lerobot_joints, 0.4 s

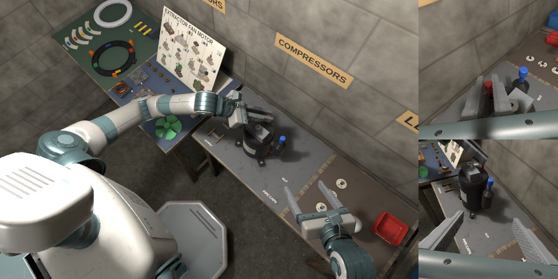R joints 78 84 -91 134 -94 29 -7, 506 -265 287, 47 64 -61, 80 -59 0, 96. L joints 41 24 -47 122 -150 71 25, 645 -12 258, 64 -55 -54, -65 -76 0, 15. Torso joints 782. Base. Camera 236 -220 1068, 22 34 -91, 70 -70 -10
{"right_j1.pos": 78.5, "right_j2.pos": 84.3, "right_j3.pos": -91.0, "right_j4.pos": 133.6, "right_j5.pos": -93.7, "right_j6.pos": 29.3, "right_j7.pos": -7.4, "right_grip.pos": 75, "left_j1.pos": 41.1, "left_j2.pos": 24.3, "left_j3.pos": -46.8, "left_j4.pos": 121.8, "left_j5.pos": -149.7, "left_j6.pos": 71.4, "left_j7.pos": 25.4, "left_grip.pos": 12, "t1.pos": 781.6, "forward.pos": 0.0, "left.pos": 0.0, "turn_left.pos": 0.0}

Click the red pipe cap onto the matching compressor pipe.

{"right_j1.pos": 78.5, "right_j2.pos": 84.0, "right_j3.pos": -91.0, "right_j4.pos": 133.1, "right_j5.pos": -93.3, "right_j6.pos": 29.4, "right_j7.pos": -7.7, "right_grip.pos": 75, "left_j1.pos": 39.9, "left_j2.pos": 24.3, "left_j3.pos": -47.3, "left_j4.pos": 120.3, "left_j5.pos": -150.2, "left_j6.pos": 70.1, "left_j7.pos": 24.7, "left_grip.pos": 0, "t1.pos": 780.8, "forward.pos": 0.1, "left.pos": 0.0, "turn_left.pos": 0.0}
